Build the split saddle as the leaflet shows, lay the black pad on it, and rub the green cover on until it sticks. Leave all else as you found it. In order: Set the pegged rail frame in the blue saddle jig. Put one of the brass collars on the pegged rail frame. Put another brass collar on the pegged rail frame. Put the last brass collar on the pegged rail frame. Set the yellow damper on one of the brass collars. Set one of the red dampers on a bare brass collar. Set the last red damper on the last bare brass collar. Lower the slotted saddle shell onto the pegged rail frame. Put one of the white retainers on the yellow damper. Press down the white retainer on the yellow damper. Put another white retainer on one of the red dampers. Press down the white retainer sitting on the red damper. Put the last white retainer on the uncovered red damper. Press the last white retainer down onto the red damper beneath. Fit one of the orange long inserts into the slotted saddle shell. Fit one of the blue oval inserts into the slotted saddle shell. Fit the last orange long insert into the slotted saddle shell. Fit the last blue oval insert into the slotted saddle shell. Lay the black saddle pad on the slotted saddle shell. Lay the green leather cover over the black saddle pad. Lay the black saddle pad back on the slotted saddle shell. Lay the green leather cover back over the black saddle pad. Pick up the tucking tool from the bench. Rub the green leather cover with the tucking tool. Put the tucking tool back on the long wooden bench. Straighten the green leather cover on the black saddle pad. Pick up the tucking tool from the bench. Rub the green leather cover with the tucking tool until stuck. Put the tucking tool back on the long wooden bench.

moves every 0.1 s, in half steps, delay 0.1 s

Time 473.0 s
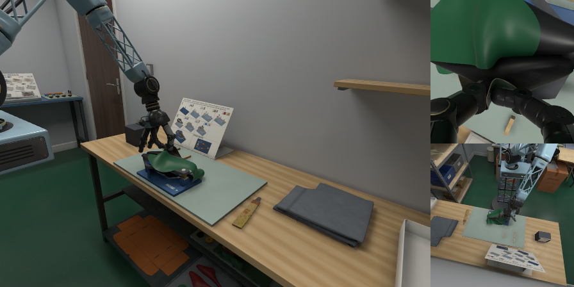C521 R448597483528595485416532543000t500479679i530624657m500496663r470625657e369436464

hold
hold
R501508498
R500510500
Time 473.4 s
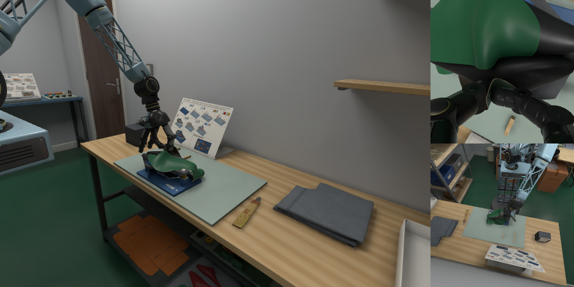C521 R449597483529595485416532543000t500479679i530624657m500496663r470625657e369437464

hold
hold
R503506499505498510500
R504502498509498520500
